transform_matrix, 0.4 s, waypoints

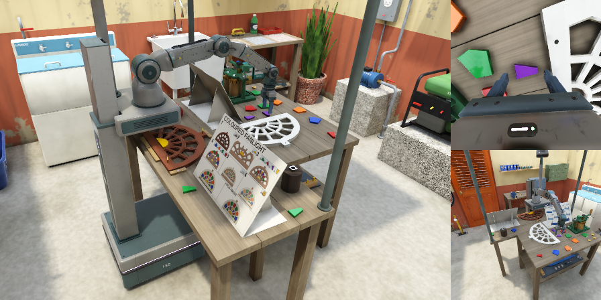R 746 -50 42, 0 0 -100, -23 -97 0, 76. Base. Camera -395 -1469 870, 44 73 -53, 86 -51 3
matrix: 0.974 -0.227 0.002 0.746 -0.227 -0.974 -0.004 -0.050 0.003 0.003 -1.000 0.042; gripper: 0.076
base: 0.000 0.000 0.000

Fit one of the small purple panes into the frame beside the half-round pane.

matrix: 0.974 -0.227 0.002 0.746 -0.227 -0.974 -0.003 -0.052 0.002 0.003 -1.000 0.018
